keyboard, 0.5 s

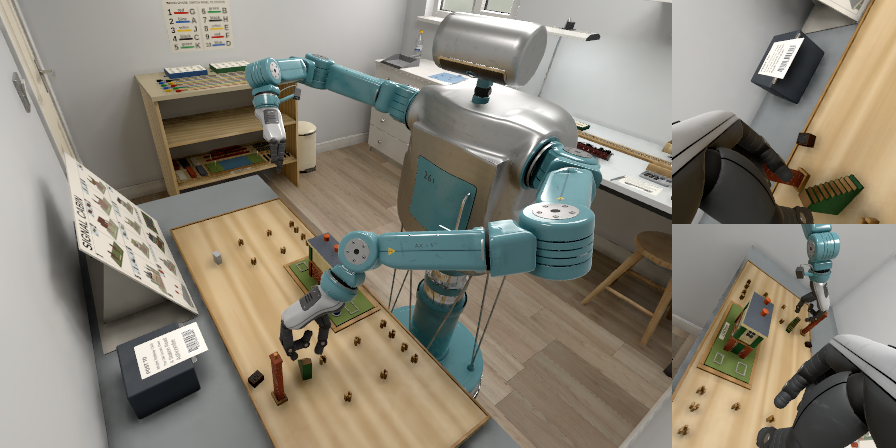R -132 446 865, 0 100 0, 23 0 -97, 12, tips 15 28 124, 15 66 125, 6 44 74. L -31 587 409, 7 98 -20, 95 0 30, 17, tips 15 -24 124, 15 -69 126, 6 -43 74. Base. Camera 680, 2 59 81, 100 -4 0

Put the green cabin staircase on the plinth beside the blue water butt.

R> x1 L> a1 f10 w2
